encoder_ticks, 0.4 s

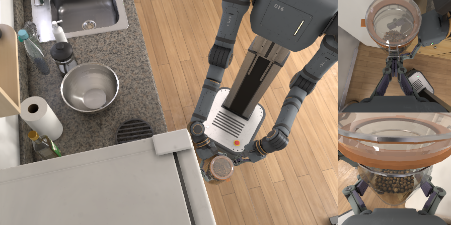R joints 34 -11 30 64 -47 -98, 632 74 934, 40 79 -47, 89 -46 -1, 102. L joints 9 -4 93 20 -74 -34, 572 105 990, 44 -39 -81, -56 -82 9, 0. Torso joints 906. Camera 1063 14 2269, -39 -19 -90, -52 85 4
2440,1925,2390,2782,1516,931,102,2148,2001,3106,2276,1201,1663,0,906

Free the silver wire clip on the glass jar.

2425,1922,2415,2769,1508,937,93,2126,2012,3141,2288,1193,1668,40,906
